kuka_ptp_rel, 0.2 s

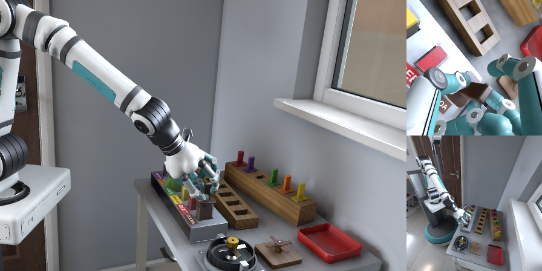R joints 6 2 122 40 29 26, 601 25 133, 54 26 -80, 45 -89 2, 27, tips 0 -21 147, 37 -12 147, 13 18 147, -13 18 147, 20 7 93. Torso joints 509. Base. Camera 627 -880 559, -5 95 -30, 99 7 8

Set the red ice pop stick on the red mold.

PTP_REL {A1 0.06, A2 -0.58, A3 -0.47, A4 -1.12, A5 0.83, A6 1.26}
GRIP(27.6)
